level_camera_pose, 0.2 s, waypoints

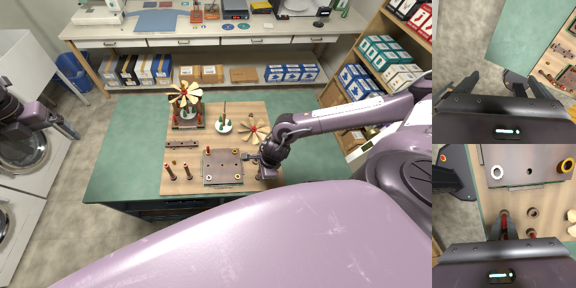R 186 671 264, 0 100 0, -5 0 100, 12. L -457 410 254, 0 100 0, 92 0 39, 110. Base. Head -23 59. Camera 733, 0 85 52, 100 0 0
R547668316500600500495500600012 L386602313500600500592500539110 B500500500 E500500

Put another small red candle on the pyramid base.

R547666316500600500495500600008 E501500
